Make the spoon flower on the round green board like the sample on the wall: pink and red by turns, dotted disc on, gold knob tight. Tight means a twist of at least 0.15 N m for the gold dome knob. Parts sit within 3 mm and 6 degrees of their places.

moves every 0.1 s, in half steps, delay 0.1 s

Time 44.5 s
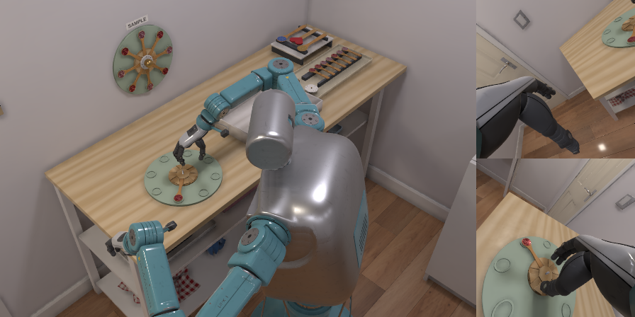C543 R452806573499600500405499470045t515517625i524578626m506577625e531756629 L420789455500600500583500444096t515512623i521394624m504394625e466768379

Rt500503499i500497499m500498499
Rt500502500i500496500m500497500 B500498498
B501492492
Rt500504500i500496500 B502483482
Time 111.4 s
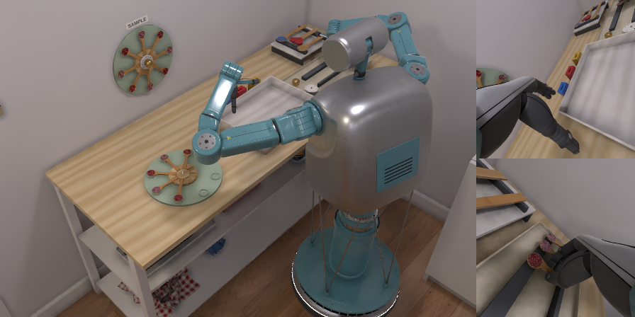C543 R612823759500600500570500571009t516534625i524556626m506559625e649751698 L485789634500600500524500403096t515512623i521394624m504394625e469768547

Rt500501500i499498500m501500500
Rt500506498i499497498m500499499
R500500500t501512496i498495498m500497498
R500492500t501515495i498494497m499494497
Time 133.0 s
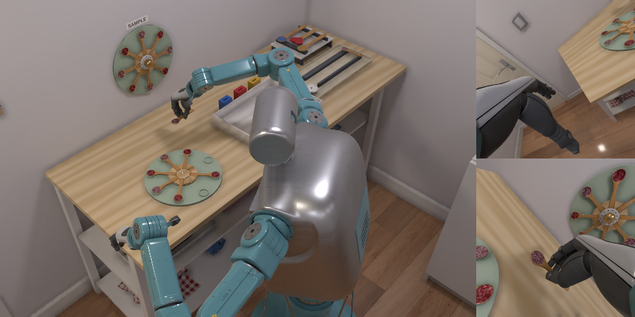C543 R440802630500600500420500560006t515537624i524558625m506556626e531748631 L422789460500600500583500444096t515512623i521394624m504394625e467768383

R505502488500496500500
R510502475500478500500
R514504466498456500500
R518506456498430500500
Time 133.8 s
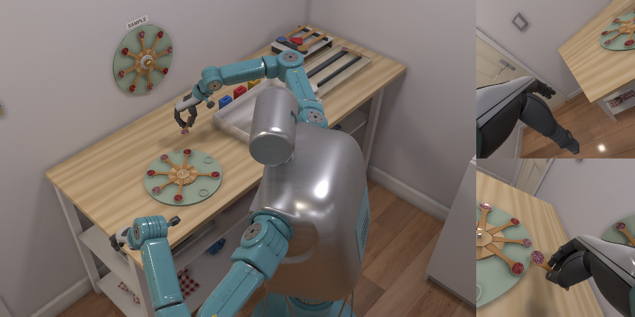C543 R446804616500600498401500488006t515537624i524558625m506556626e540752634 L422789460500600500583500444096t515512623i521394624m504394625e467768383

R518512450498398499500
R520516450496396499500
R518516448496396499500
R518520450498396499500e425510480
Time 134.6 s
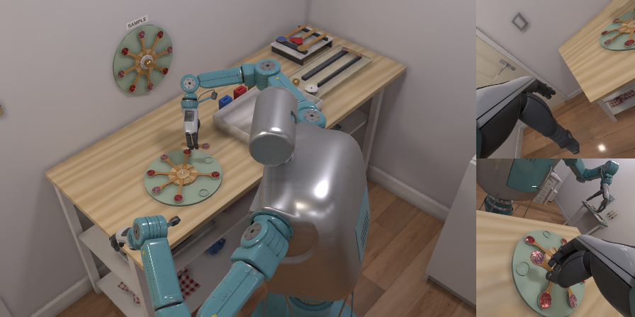C543 R454812595505600499507499400006t515537624i524558625m506556626e514759626 L422789460500600500583500444096t515512623i521394624m504394625e467768383

R512540466501400498500e424516451
R509538477501416498500e442516457
R505534486501438498500e461512467
R504524493502466500500
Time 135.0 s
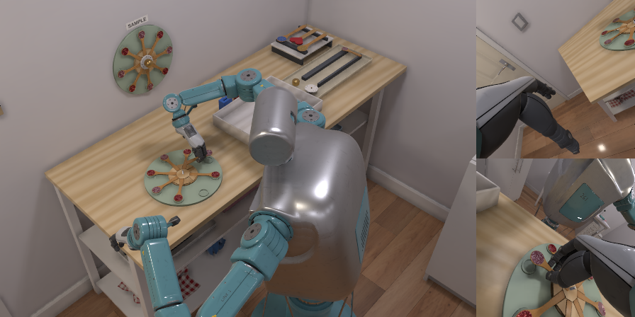C543 R456820589505600503567499426006t515537624i524558625m506556626e501762617 L421789460500600500583500444096t515512623i521394624m504394625e467768383

R501516498
R500508500500500500500
hold
hold
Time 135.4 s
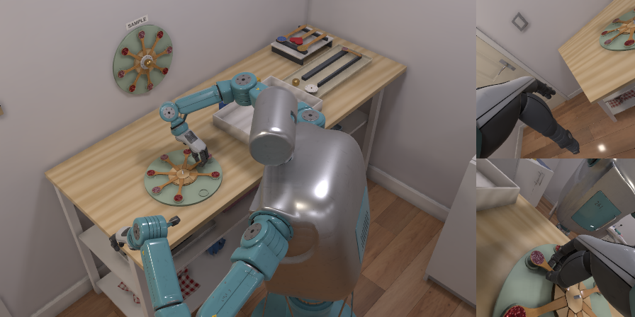C543 R457823589505600504574499432006t515537624i524558625m506556626e500763616 L422789460500600500583500444096t515512623i521394624m504394625e467768383

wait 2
R500500502
hold
R500500502
hold
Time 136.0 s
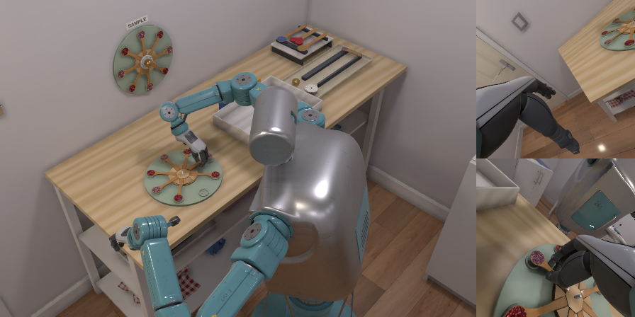C543 R457823589505600504573499432006t515537624i524558625m506556626e500763616 L422789460500600500583500444096t515512623i521394624m504394625e467768383

hold
R500502502499502502500
R500506502497506505500
R500508502
R500508500
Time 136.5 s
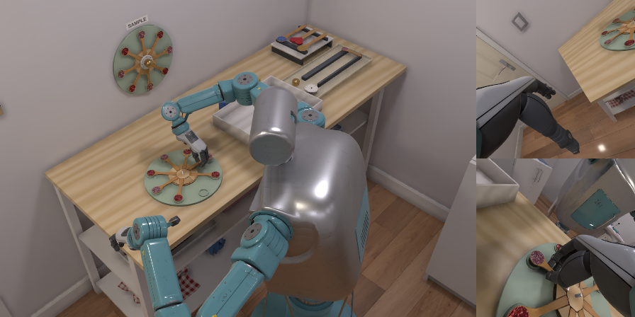C543 R457824589503600503572500430006t515537624i524558625m506556626e501763617 L422789460500600500583500444096t515512623i521394624m504394625e467768383

hold
R500502500
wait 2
R500502500t500509497m500494497
Rt500503499i500498499m500498499
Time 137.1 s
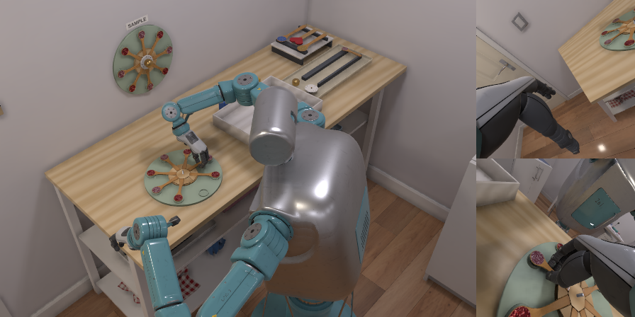C543 R457825589503600503572500430006t515537624i524558625m506557626e501764617 L422789460500600500583500444096t515512623i521394624m504394625e467768383

Rt500499500i500501500m500501500
Rt500499500i500502500
Rt500499500i500503500m500502500
Rt500498500i500503500m500502500
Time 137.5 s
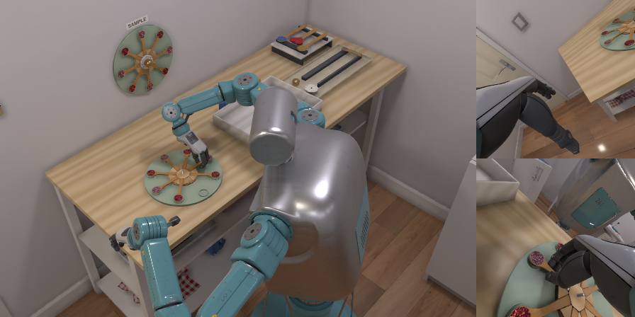C543 R457825589503600503572500430009t515534624i524560625m506558626e501764617 L422789460500600500583500444096t515512623i521394624m504394625e467768383

Rt500494500i500506501m500508500
Rt500490500i500510500m500511499
R500492500i500507500
R500484498500502500500i500504500m500505500
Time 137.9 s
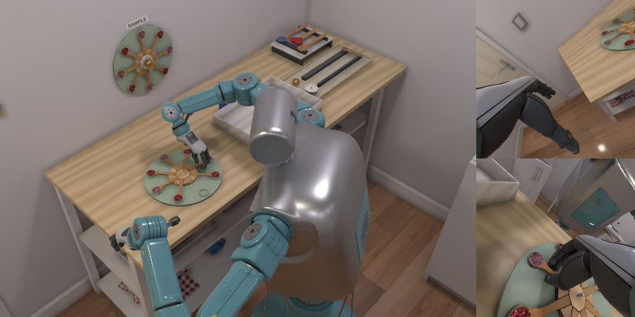C543 R457825589503600503572500430024t515528624i524567625m506567625e501763617 L422789460500600500583500444096t515512623i521394624m504394625e467768383

R501476496500514500500
R504474491498532500500
R509472471499558502500e548486535
R515474451499580504500e567484545
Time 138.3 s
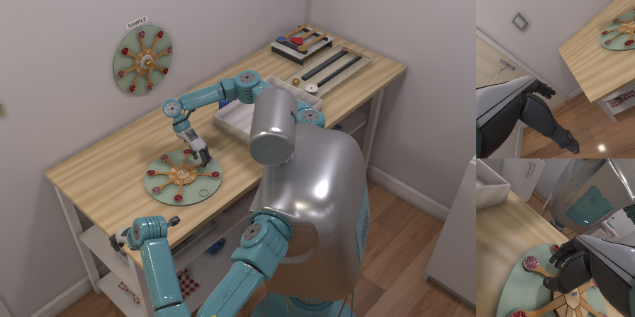C543 R457820588503600502559500419030t515524624i524570625m506570626e507761621 L421789460500600500583500444096t515512623i521394624m504394625e467768383

R518486442497586505500e573490544
R517502446497578503500e566496535
R512514464497558503500
R504516483499536502500
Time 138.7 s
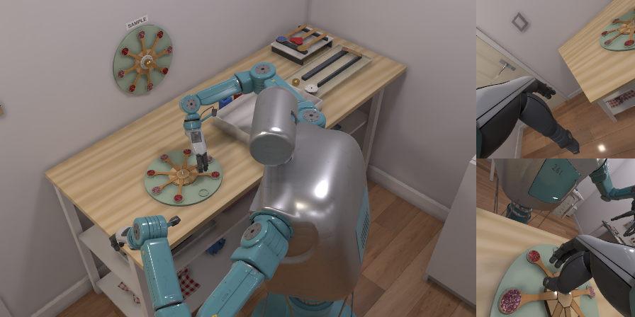C543 R460818576501600501505500400030t515524624i524570625m506570626e520760629 L422789460500600500583500444096t515512623i521394624m504394625e467768383

R501510496498516500500
R500504500
R500502500500500500500
hold
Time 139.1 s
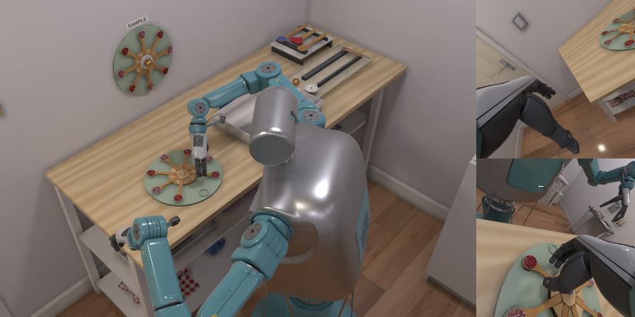C543 R461820575500600500494500400030t515524624i524570625m506570626e522760629 L422789460500600500583500444096t515512623i521394624m504394625e467768383

hold
Rt501503500i500497500m500497500
R500502498t501505500i500495500m500494500
R501504498i500495500
R502504500t500504500i500495500m500494500
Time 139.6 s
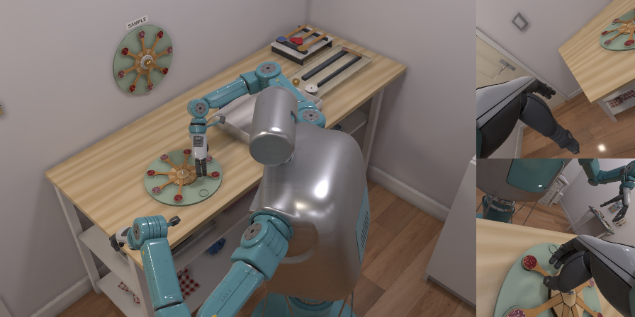C543 R461820575500600500494500400022t515528624i524566625m506565626e522761629 L422789460500600500583500444096t515512623i521394624m504394625e467768383

R500506500t500503500i500495500m500494500
R500508500t500503500i500495500m500494500
R500508500t500503500i500495500m500494499
R500506500t500504500i500495500
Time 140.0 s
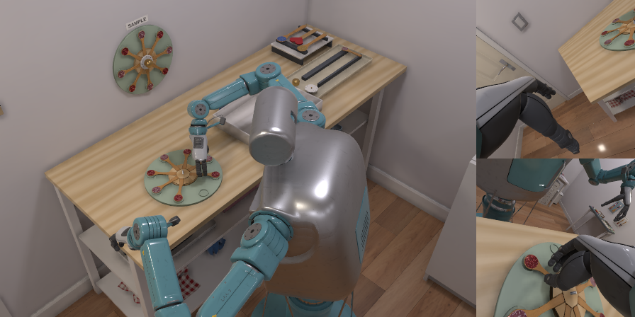C543 R461822575500600500494500400014t515531624i524560625m506559626e521761629 L422789460500600500583500444096t515512623i521394624m504394625e467768383

R500506500t500504500i500496500m500498500
R500506500t500504500
R500506500i500499500
R500506500t500503499i500497499m500498499
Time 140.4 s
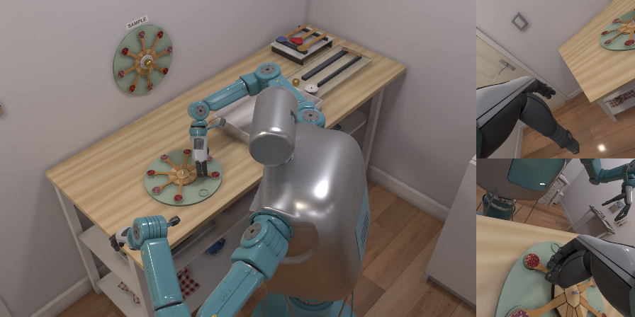C543 R461823575500600500494500400005t516536624i524556626m506556626e521762629 L422789460500600500583500444096t515512623i521394624m504394625e467768383

Rt499501500i500499500m500499500
R500504500t500503499i500498499m500498499
Rt500507498i499497499m500497499
Rt500500501i500501500m500501500
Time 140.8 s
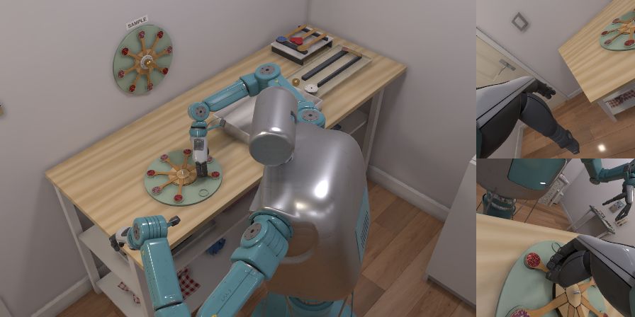C543 R461824575500600500494500400001t515538624i524554625m506555625e521762629 L422789460500600500583500444096t515512623i521394624m504394625e467768383

Rt500498501
Rt500501500i500501500m500499500
Rt500497501i500501501m500501501
Rm500501500
R500500500t499493501i500504500m500505500
R500492500t500487501i500509500m500510500
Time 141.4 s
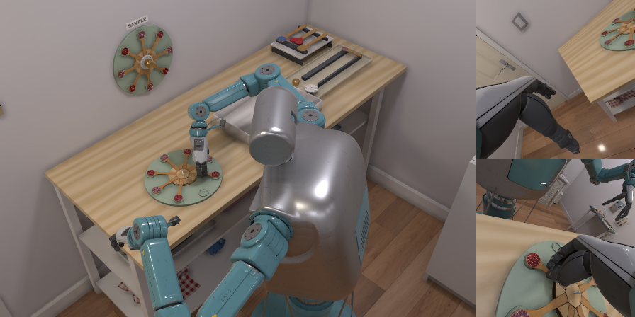C543 R461824575500600500494500400003t515538624i524556626m506556625e521762629 L422789460500600500583500444096t515512623i521394624m504394625e467768383

R500482500500502500500t500481500i500514500m500514500
R499466502500512500500t500488499
R497452511500528500500t500495499m500506500
R485430541500554502500t500501500e547464515
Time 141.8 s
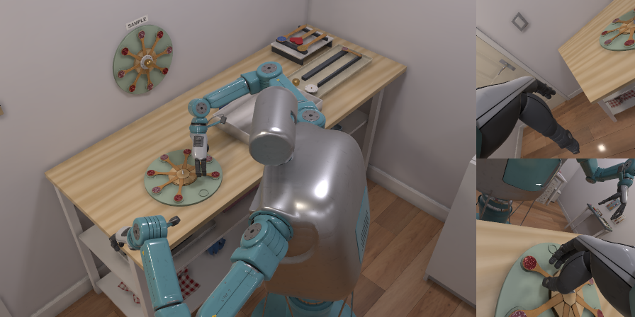C543 R460817576500600500484500401032t515522624i524569626m506570625e524760630 L421789460500600500583500444096t515512623i521394624m504394625e467768383

R474416570500574502500e560460516
R467430589500578500500e559472514
R466456593500570500500e541486508
R473480575500550500500e524496504
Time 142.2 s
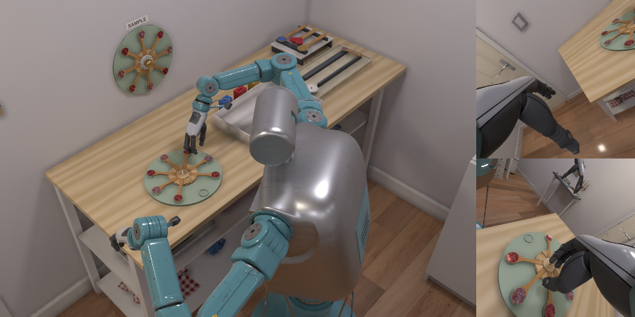C543 R455804591500600500441500419031t515524624i524570626m506570625e534754633 L422789460500600500583500444096t515512623i521394624m504394625e467768383

R483492548500530500500e515498502
R493498520500514500500e506496500
R498500507
hold
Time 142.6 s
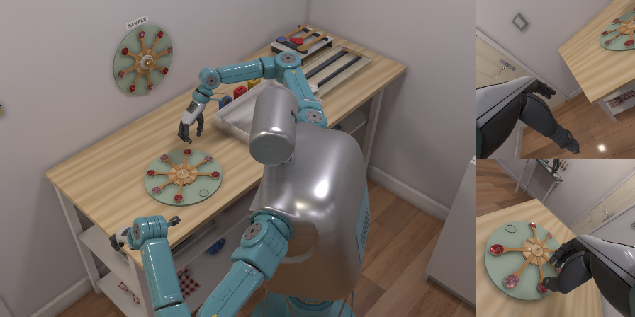C543 R452802599500600500426500433031t515524624i524570626m506570625e537753633 L422789460500600500583500444096t515512623i521394624m504394625e467768383

hold
B500499499
R500500498 B500494494
B501486485
B502476475
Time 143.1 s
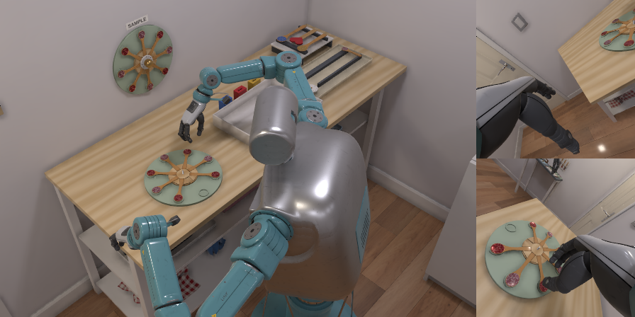C543 R454802602500600500425500434031t515524624i524570626m506570625e541753636 L422789462500600500582500443096t515512623i521394624m504394625e466767388

B502466464
B502457455
B502450447
B502444441
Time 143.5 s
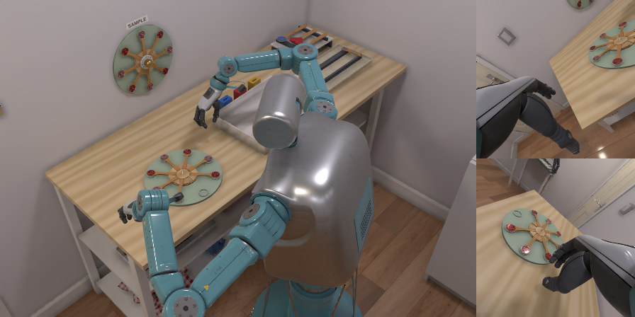C543 R472802629500600500418500443031t515524624i524570626m506570625e566753654 L424789494501600500574500433096t515512623i521394624m504394625e458768418

B502439436
B502436432
B501434430
B501434429
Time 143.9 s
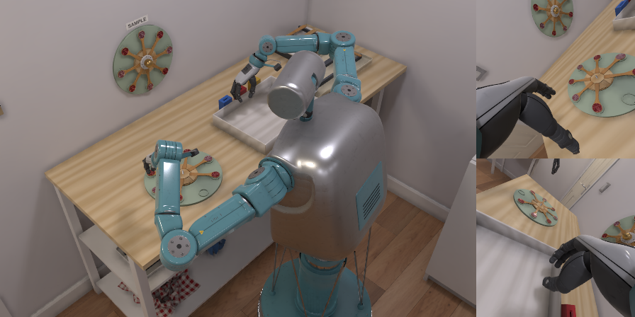C543 R511802669500600500408500461031t515524624i524570626m506570625e609753675 L436789547501600500559499420096t515512623i521394624m504394625e454768466

B501435431
B502438434
B502442438
B502448444
